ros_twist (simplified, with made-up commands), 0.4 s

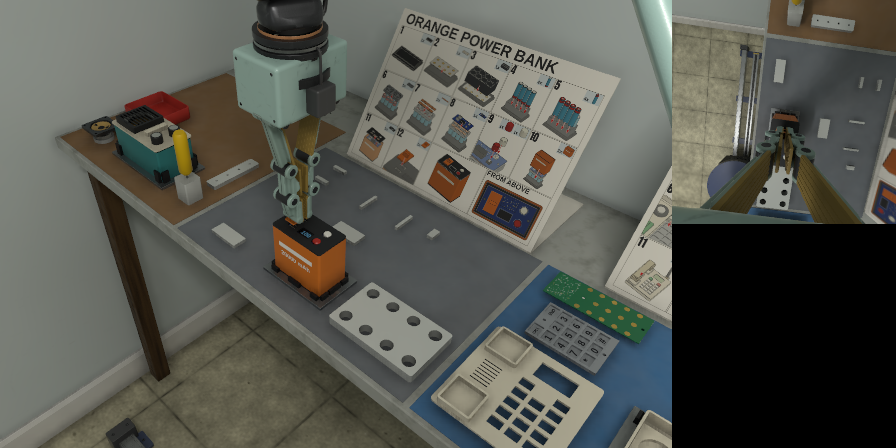R 753 -336 130, 0 0 -100, 0 -100 0, 4. Camera 261 115 643, 52 -57 -64, -73 -69 1

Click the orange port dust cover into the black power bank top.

twist: {linear: {x: 0.002, y: -0.002, z: -0.012}, angular: {x: 0.00, y: 0.00, z: 0.00}}
gripper: {position: 0.000}
